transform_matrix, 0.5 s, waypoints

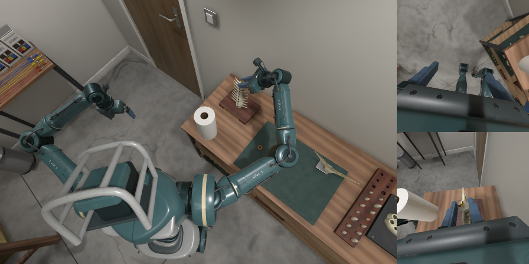R 583 -369 243, 41 63 -66, 84 -54 1, 26. L 418 214 253, 0 0 -100, 0 -100 0, 110. Base. Camera 22 -289 1032, 36 14 -92, 4 -99 -14
right matrix: 0.347 0.844 0.409 0.583 0.558 -0.536 0.633 -0.369 0.754 0.008 -0.657 0.243; gripper: 0.026
left matrix: 1.000 0.000 0.001 0.418 0.000 -1.000 -0.001 0.214 0.001 0.001 -1.000 0.253; gripper: 0.110
base: 0.000 0.000 0.000

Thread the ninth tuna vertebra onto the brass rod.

right matrix: 0.347 0.844 0.409 0.583 0.558 -0.536 0.633 -0.370 0.754 0.008 -0.657 0.243; gripper: 0.039
left matrix: 1.000 0.000 0.000 0.418 0.000 -1.000 0.000 0.214 0.000 0.000 -1.000 0.252
